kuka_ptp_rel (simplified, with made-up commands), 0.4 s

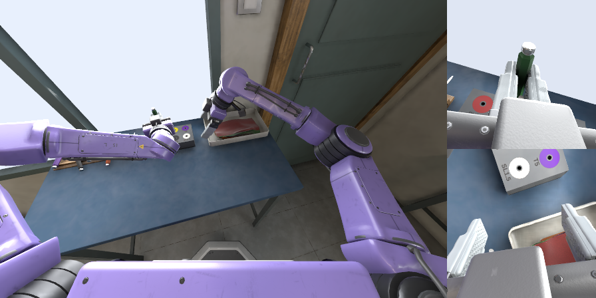R joints 89 15 102 73 -54 -89 -13, 564 73 109, 4 50 -87, 99 9 9, 93. L joints 126 44 42 125 -127 -103 153, 588 265 129, 89 41 -20, 42 -91 0, 14. Torso joints 609. Base. Head 0 52. Camera 125 0 518, 62 0 -79, 0 -100 0

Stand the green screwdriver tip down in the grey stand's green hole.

L: PTP_REL {A1 -0.35, A2 -0.10, A3 -0.16, A4 0.00, A5 -0.25, A6 -0.18, A7 0.45}
L: GRIP(0.0)
